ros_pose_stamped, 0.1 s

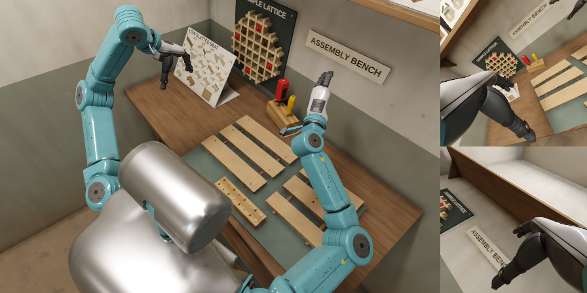R 701 -79 436, 92 7 -39, 37 20 91, 96, tips 15 -12 123, 24 105 124, 6 106 125. L 437 311 482, 0 0 -100, -100 0 0, 96, tips 15 12 123, 23 -106 124, 6 -106 125. Base. Camera -26 -217 959, 51 39 -77, 61 -79 0
right_pose: {position: {x: 0.7015, y: -0.0786, z: 0.4356}, orientation: {x: 0.512, y: 0.658, z: 0.370, w: 0.410}}
right_gripper: {position: 0.0960}
right_thumb: {thumb_x: 0.0151, thumb_y: -0.0121, thumb_z: 0.1231}
right_index: {index_x: 0.0241, index_y: 0.1055, index_z: 0.1243}
right_middle: {middle_x: 0.0063, middle_y: 0.1063, middle_z: 0.1253}
left_pose: {position: {x: 0.4368, y: 0.3108, z: 0.4820}, orientation: {x: 0.707, y: -0.708, z: 0.001, w: 0.000}}
left_gripper: {position: 0.0960}
left_thumb: {thumb_x: 0.0151, thumb_y: 0.0120, thumb_z: 0.1231}
left_index: {index_x: 0.0233, index_y: -0.1055, index_z: 0.1243}
left_middle: {middle_x: 0.0061, middle_y: -0.1062, middle_z: 0.1253}
base: {forward: 0.0000, left: 0.0000, turn_left: 0.000}

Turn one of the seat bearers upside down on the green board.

right_pose: {position: {x: 0.7041, y: -0.0964, z: 0.3828}, orientation: {x: 0.644, y: 0.606, z: 0.347, w: 0.313}}
right_thumb: {thumb_x: 0.0151, thumb_y: -0.0120, thumb_z: 0.1231}
right_index: {index_x: 0.0234, index_y: 0.1055, index_z: 0.1243}
right_middle: {middle_x: 0.0062, middle_y: 0.1063, middle_z: 0.1253}
left_pose: {position: {x: 0.4371, y: 0.3108, z: 0.4817}, orientation: {x: 0.707, y: -0.708, z: 0.001, w: 0.000}}
